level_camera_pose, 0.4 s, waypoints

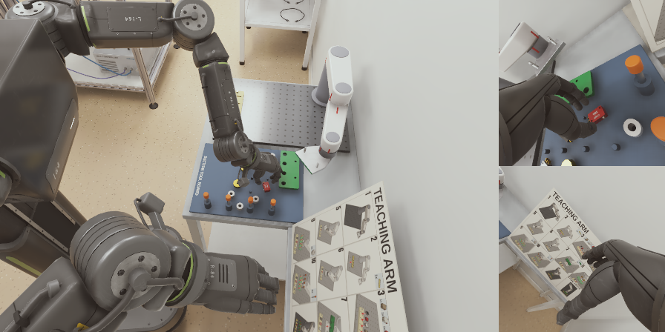R -12 453 111, 0 100 0, 100 0 7, 81, tips 13 -10 103, 18 89 104, 3 90 105, -11 90 102, -24 88 86. L 67 766 483, -1 100 1, -96 0 -29, 28, tips 13 -19 105, 20 -59 106, 5 -60 105, -8 -33 55, -18 -33 50. Base. Camera 807, 2 82 57, 100 -2 0
R497613278500600500600500507081t500500500i500500500m500500500r500500500l500500500 L517692371499600501404500471028t500500500i500500500m500500500r500500500l500500500 B500500500

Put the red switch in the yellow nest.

L518692369500600501403500474028i500501500r500500499l500500499
